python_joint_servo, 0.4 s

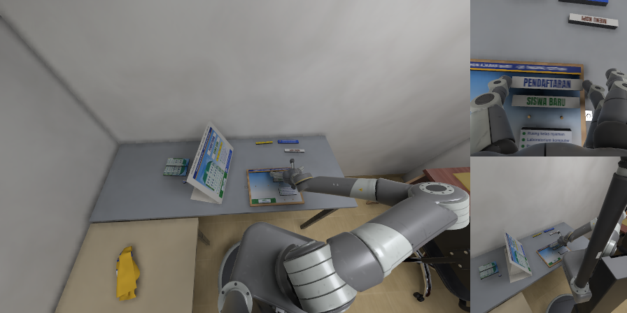R joints 51 82 46 122 27 -43 16, 587 51 53, 56 24 -79, 38 -92 0, 139, tips 0 -84 176, 30 110 168, 0 78 178, -30 110 168. Torso joints 981. Base. Camera 7 180 989, 53 19 -83, 33 -94 0
arm.servo_j([0.892, 1.439, 0.796, 2.138, 0.473, -0.758, 0.271])
arm.gripper.move(0.139)
arm.move_thumb(0.000, -0.084, 0.176)
arm.move_index(0.030, 0.110, 0.168)
arm.move_middle(0.000, 0.078, 0.178)
arm.move_ring(-0.030, 0.110, 0.168)
torso.move(0.981)
base.move(0.000, 0.000, 0.000)

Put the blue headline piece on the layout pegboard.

arm.servo_j([0.900, 1.468, 0.797, 2.127, 0.471, -0.767, 0.251])
arm.gripper.move(0.125)
arm.move_thumb(0.000, -0.081, 0.178)
arm.move_index(0.030, 0.110, 0.167)
arm.move_middle(0.000, 0.073, 0.179)
